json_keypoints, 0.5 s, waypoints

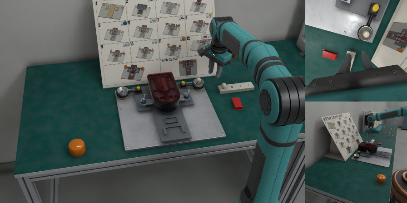R 646 -54 99, 0 1 -100, 90 44 0, 31. Base. Camera -447 483 1035, 71 -17 -68, -23 -97 1
{"arm": {"points": [646.4, -54.6, 219.3, 623.3, -65.3, 99.3, 669.0, -42.7, 99.4]}, "base": [0.0, 0.0, 0.000]}

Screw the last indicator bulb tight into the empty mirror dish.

{"arm": {"points": [633.0, -100.5, 196.3, 624.7, -124.6, 76.3, 640.2, -76.1, 76.3]}, "base": [0.0, -0.1, 0.000]}
